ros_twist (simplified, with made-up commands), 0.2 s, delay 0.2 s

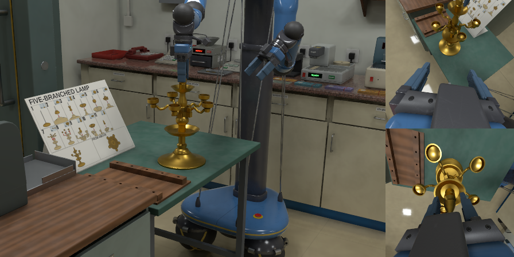R 667 78 324, 0 0 -100, -91 -40 0, 50. L 443 255 324, 56 -44 -71, -62 -78 -1, 94. Base. Camera 2198 1084 673, -81 -51 -28, -54 84 2

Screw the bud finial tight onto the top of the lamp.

right_twist: {linear: {x: -0.025, y: -0.008, z: 0.089}, angular: {x: 0.12, y: -0.22, z: 0.01}}
right_gripper: {position: 0.090}
left_twist: {linear: {x: 0.000, y: 0.000, z: 0.000}, angular: {x: 0.00, y: 0.00, z: 0.00}}
left_gripper: {position: 0.094}
cmd_vel: {linear: {x: 0.000, y: 0.000}, angular: {z: 0.00}}
